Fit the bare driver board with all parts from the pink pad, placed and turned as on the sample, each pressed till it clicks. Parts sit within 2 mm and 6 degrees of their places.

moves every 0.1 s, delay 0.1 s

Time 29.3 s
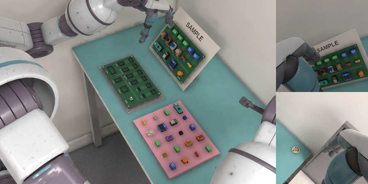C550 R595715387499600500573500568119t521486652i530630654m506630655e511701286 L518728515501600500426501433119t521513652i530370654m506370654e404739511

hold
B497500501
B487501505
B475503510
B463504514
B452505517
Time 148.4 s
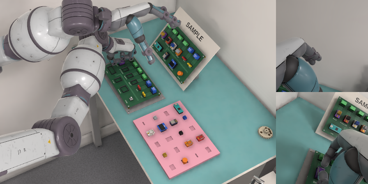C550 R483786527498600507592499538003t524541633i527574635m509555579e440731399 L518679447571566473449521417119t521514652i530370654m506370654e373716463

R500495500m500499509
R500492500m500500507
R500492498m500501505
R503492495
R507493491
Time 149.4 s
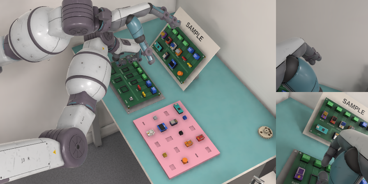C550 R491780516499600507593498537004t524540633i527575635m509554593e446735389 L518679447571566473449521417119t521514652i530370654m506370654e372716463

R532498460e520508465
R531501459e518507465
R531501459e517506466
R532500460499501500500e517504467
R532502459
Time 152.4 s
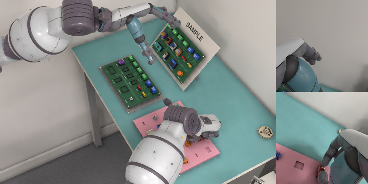C550 R558788433500600505593498536004t524540633i527575635m509554593e473736322 L518679447571566473449521417119t521514652i530370654m506370654e372716463

R500501500t500505500i500495500
hold
Rt500499500i500495500
Rt500500499i500499499
Rt501503498i501497498m500500499
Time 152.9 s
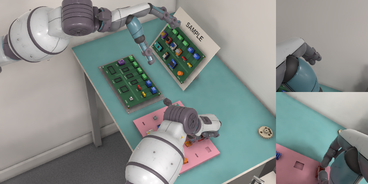C550 R558788433500600505593498536001t524542634i527571636m509554593e473736322 L518679447571566473449521417119t521514652i530370654m506370654e372716463

Rt501507497i501495497m500499496
Rt501508497i501494497
Rm500500496
Rm500500496
Rm500500496
hold
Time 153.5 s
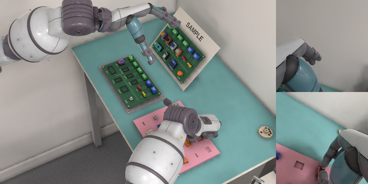C550 R558788432500600505593498536001t524542633i527572635m509554587e473736322 L518679447571566473449521417119t521514652i530370654m506370654e372716463

Rm500500496
hold
R500500500m500500496
R500498500
R500497500m500501498
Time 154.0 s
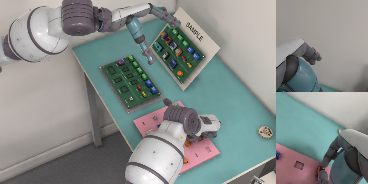C550 R557788432500600505593498536000t524542633i527572635m509554581e473736322 L518679447571566473449521417119t521514652i530370654m506370654e372716463

R500495500
R500494500m500502499
R499492500
R497490503
R493489508
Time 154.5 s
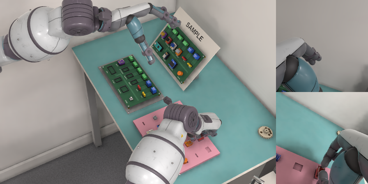C550 R557785433500600505593498536001t524542633i527572635m509556579e474736322 L518679447571566473449521417119t521514652i530370654m506370654e372716463

R487491516
R481493524499500500500
R474495532e496504522
R470496538e494505527
R467498540e491506530
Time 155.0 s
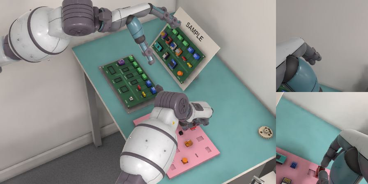C550 R549780443500600505593498536002t524542633i527572635m509556579e473737329 L518679447571566473449521417119t521514652i530370654m506370654e372716463

R467496542e490505532
R467497541
R466500541
R466501540
R467499541
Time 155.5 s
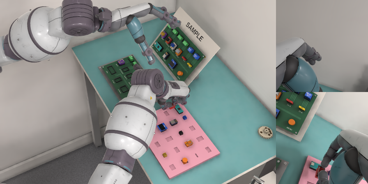C550 R531780465500600504593499536002t524542633i527572635m509556579e467740346 L518679447571566473449521417119t521514652i530370654m506370654e372716463

R467499541e487499534
R467500540e487498534
R467500540e485498534
R466500540e483497535
R467499541e483495535
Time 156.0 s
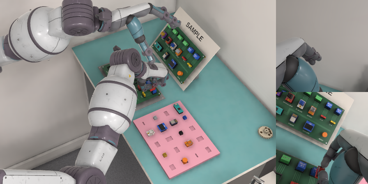C550 R513780487499600504593499536002t524542633i527572635m509556579e459740365 L518679447571566473449521417119t521514652i530370654m506370654e372716463

R467499541
R467502539
R468502538
R474502532
R480503525
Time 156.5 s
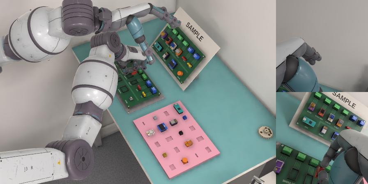C550 R495780509499600504593500536002t524542633i527572635m509556579e448736385 L518679447571566473449521417119t521514652i530370654m506370654e372716463

R486505517
R491506510
R497504504
hold
hold
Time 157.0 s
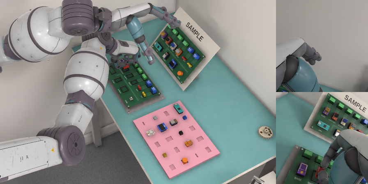C550 R488783518499600504593499536002t524542633i527572635m509556579e443734393 L518679447571566473449521417119t521514652i530370654m506370654e372716463

hold
R500504499501499503500
R500506499502499504500
R500506499501499503500
R500505500
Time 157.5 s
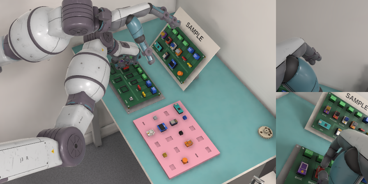C550 R488784518496600505593502537002t524542633i527572635m509556579e443734392 L518679447571566473449521417119t521514652i530370654m506370654e372716463

R500504500
R500503500
R500503500
R500504500
R499504500
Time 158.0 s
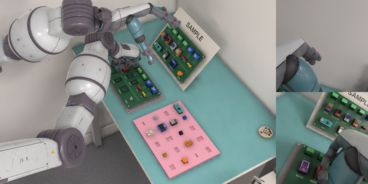C550 R488786518495600505593503537001t524542633i527572635m509556579e443734392 L518679447571566473449521417119t521514652i530370654m506370654e372716463

hold
hold
R500505500e503499499
R500508500500500501500
R500512499
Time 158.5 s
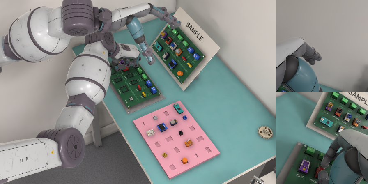C550 R488787518495600506593502537002t524542633i527572635m509556579e443734392 L518679447571566473449521417119t521514652i530370654m506370654e372716463

R500515499
R500516500
hold
hold
R500514500
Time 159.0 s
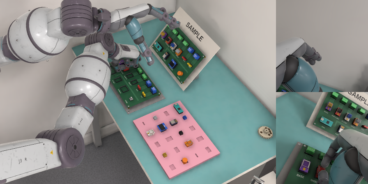C550 R488787518495600507593502537002t524542632i527573634m509556579e443734391 L517679446571566473449521417119t521514652i530370654m506370654e372716463

R500507500
R500501500
R500500500
R500500500
hold
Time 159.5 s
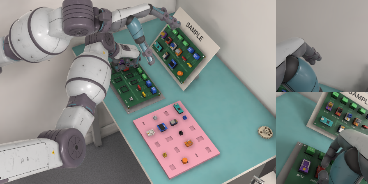C550 R488787518495600506593503537002t524542633i527572635m509556579e444735391 L518680447570566473449521417119t521514652i530370654m506370654e372716463

hold
Rt501505498i501495498
Rt500502499i500498499
Rt500499500i500501500
hold
Rt500498500i500502500
Ri500502500m500499504
